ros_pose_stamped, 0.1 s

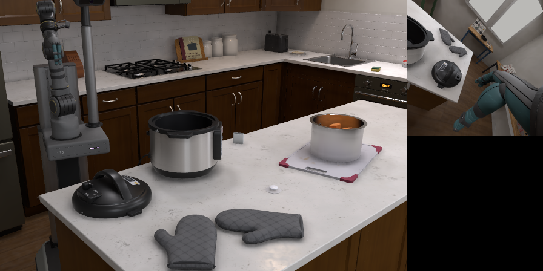R 406 -37 464, 0 0 -100, 100 0 0, 81, tips 13 -10 103, 18 89 104, 3 90 105. Base. Camera 2225 -199 753, -87 37 -33, 39 92 0
pose: {position: {x: 0.4064, y: -0.0367, z: 0.4635}, orientation: {x: 0.707, y: 0.708, z: 0.001, w: 0.000}}
gripper: {position: 0.0806}
thumb: {thumb_x: 0.0126, thumb_y: -0.0103, thumb_z: 0.1033}
index: {index_x: 0.0178, index_y: 0.0890, index_z: 0.1043}
middle: {middle_x: 0.0034, middle_y: 0.0896, middle_z: 0.1053}
base: {forward: 0.0000, left: 0.0000, turn_left: 0.000}

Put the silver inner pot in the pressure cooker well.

pose: {position: {x: 0.4064, y: -0.0364, z: 0.4636}, orientation: {x: 0.707, y: 0.708, z: 0.000, w: 0.000}}
base: {forward: 0.0045, left: 0.0227, turn_left: 0.009}
